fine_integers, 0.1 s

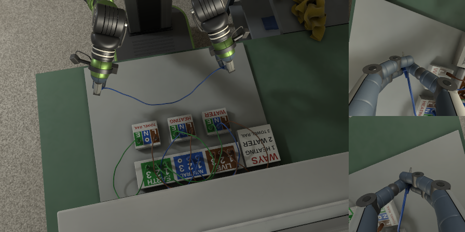R 524 -246 147, 9 -28 -96, -95 26 -17, 0, tips 0 -6 143, 12 -3 142, -12 12 147. L 524 170 148, 11 26 -96, 97 18 16, 0, tips 0 7 144, 12 2 142, -12 -12 147. Base. Camera 899 -114 992, -27 9 -96, 20 98 4
52354,-24643,14733,18075,-24213,4284,0,0,-629,14333,1152,-263,14211,-1151,1196,14659,52416,17025,14823,-19154,-23477,-4244,0,0,679,14388,1152,172,14247,-1151,-1185,14692,0,0,0

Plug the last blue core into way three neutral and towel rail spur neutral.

57791,-24770,16719,16872,-28005,3294,0,0,2123,12480,1152,-1962,13059,-1151,-2203,12560,57952,15047,16818,-18485,-27076,-3105,0,0,-1575,13030,1152,1379,13440,-1151,1767,12989,-12,-1,-1
